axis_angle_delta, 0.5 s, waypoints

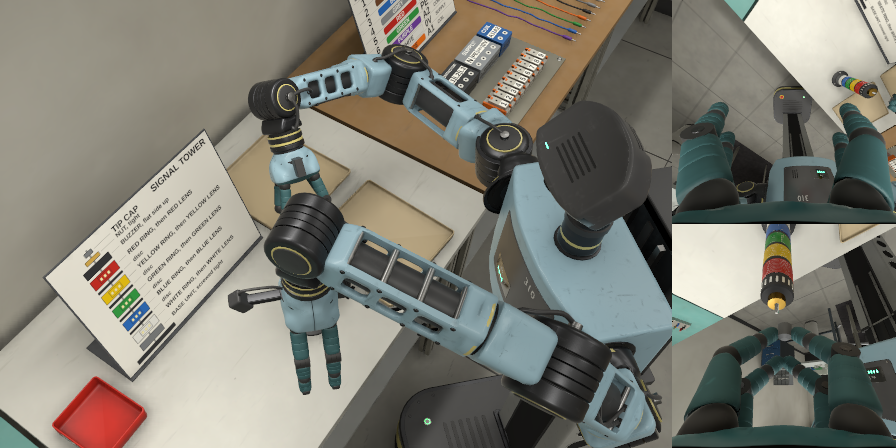R 424 -214 325, -14 62 -77, -98 -21 0, 10, tips 18 -12 131, 19 14 131, -19 5 131, -19 -7 131. L 469 99 515, 0 0 -100, 0 -100 0, 112, tips 19 66 131, 19 -66 131, -19 -66 131, -19 66 131. Base. Camera 517 513 1331, -11 -57 -81, -98 19 0

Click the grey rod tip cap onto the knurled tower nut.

right position: 0.5 2.6 -0.4; rotation: 0.87 -0.12 0.48 0.5; gripper: 0.0; thumb: 0.0 0.3 -0.1; index: 0.0 -0.5 -0.2; middle: 0.0 -0.4 -0.2; ring: 0.0 0.4 -0.2
left position: 0.0 0.0 0.0; rotation: -0.86 -0.45 0.25 0.1
base: 0.0 0.0 0.0
